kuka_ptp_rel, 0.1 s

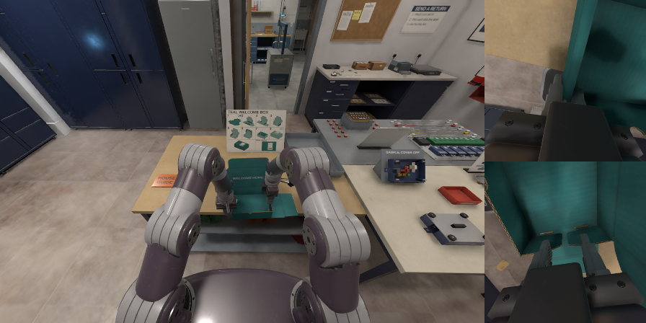R joints -8 35 28 80 0 35 -86, 498 -132 937, 2 0 -100, 100 6 2, 48. L joints -17 51 1 110 -3 15 23, 441 78 887, 5 0 -100, 5 -100 0, 13. Torso joints 767. Base. Camera 23 0 1647, 72 1 -69, 1 -100 0

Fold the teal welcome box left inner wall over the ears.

R: GRIP(49.8)
L: GRIP(0.0)
